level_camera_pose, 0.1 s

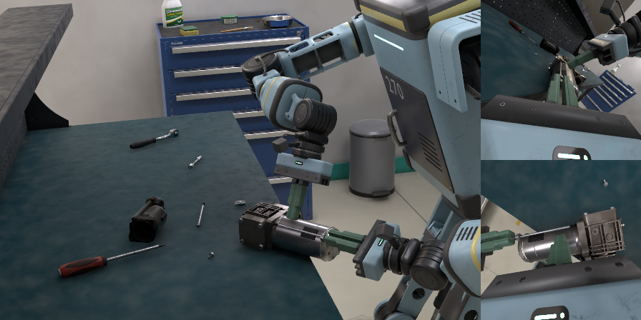R 79 612 1330, -27 90 -34, -81 -2 58, 0. L 152 628 1241, -81 -1 59, 55 -37 75, 7. Base. Camera 697, -2 34 94, 100 5 0
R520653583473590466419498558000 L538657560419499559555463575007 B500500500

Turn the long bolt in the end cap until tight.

R520655582474590466419498559000 L538657560420499559551446567022
